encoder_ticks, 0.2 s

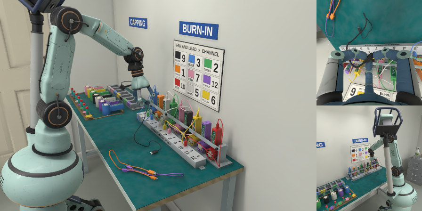R joints -8 -1 116 -21 53 -30, 383 -10 220, 9 -25 -97, 64 75 -13, 15, tips 0 -15 132, 16 9 131, -12 6 132. Torso joints 208. Base. Camera -134 -1077 683, 45 81 -37, 87 -49 -1
1954,2041,3373,1813,2646,1709,15,0,-15,132,16,9,131,-12,6,132,208,0,0,2048

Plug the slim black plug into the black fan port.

1985,2121,3267,1768,2659,1807,0,0,-11,130,11,6,127,-8,3,129,208,0,0,2048
